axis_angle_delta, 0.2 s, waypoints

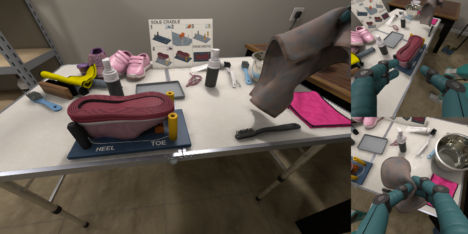R 465 -362 274, 53 22 -82, 39 -92 1, 0, tips 0 0 145, 12 11 150, -12 17 144. L 360 310 274, 37 -73 -57, -89 -45 -1, 40, tips 0 29 146, 12 -28 147, -12 -28 146. Base. Head -6 41. Camera 189 -8 296, 75 -8 -66, -10 -99 0

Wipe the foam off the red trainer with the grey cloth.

right position: 1.2 -5.4 -0.2; rotation: 0.00 0.00 -1.00 5.0; gripper: 0.1; thumb: 0.0 2.1 -1.4; index: 0.0 -2.8 -1.4; middle: 0.0 -0.5 -0.1
left position: 0.0 0.0 0.0; rotation: 0.92 0.39 -0.05 0.1; gripper: 4.0; thumb: 0.0 0.0 0.0; index: 0.0 0.0 0.0; middle: 0.0 0.0 0.0
